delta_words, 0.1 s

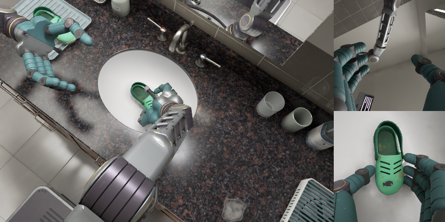R 56 1171 464, -20 86 46, 71 -19 67, 78, tips 0 -55 232, 37 50 234, 0 51 235, -37 52 235. L -212 781 442, 78 -23 -58, 47 -38 79, 124, tips 0 78 232, 37 -75 235, 0 -75 234, -37 -75 235. Camera 1911, 9 93 35, 100 -9 0

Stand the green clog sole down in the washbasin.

R right 3 up 25 near 7 tipaway 0 open 6t500496500i500504500m500504500r500504500 L right 0 tipaway 0 open 1t500500500i500500500m500500500r500500500
